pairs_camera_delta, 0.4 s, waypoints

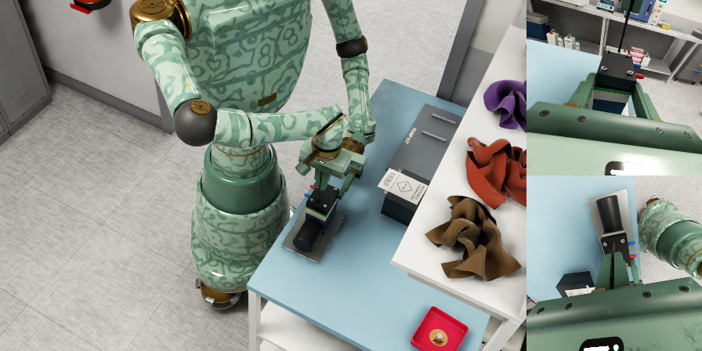R 140 20 1406, -1 63 78, -88 -37 29, 3. L 172 36 1518, -47 78 -41, -88 -37 31, 57. Base. Camera 1296, 1 -63 -77

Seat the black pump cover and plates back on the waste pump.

R: position x=+0 y=+0 z=+0 rotation rx=-0.1 ry=-0.4 rz=-0.3 grip=-2 | L: position x=+1 y=+0 z=+1 rotation rx=+0.6 ry=-0.4 rz=-0.1 grip=-4 | base forward=+0 left=+0 turn_left=+0.0
